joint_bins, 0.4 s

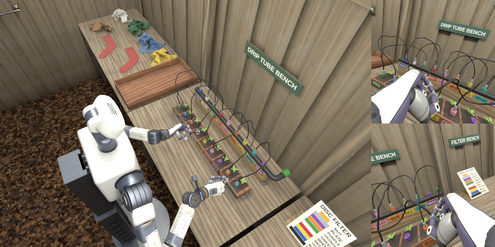R joints -15 44 -12 133 -13 -41 110, 491 -221 1020, 64 56 -53, 74 -62 24, 1, tips 17 35 105, 18 57 108, 6 45 62, -10 43 56, -22 42 51. L joints 5 31 -44 132 -32 -64 115, 488 90 1020, 65 -56 -52, -74 -63 -24, 1, tips 18 -35 106, 18 -56 108, 7 -45 62, -11 -43 55, -23 -42 51. Torso joints 784. Base. Camera 76 -606 2204, 29 53 -80, 87 -49 -1

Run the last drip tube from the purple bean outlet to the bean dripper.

133 124 122 131 125 120 124 0 128 128 128 128 128 128 128 128 128 128 128 128 128 128 128 125 135 132 130 131 133 133 1 128 128 128 128 128 128 128 128 128 128 128 128 128 128 128 128 128 60 129
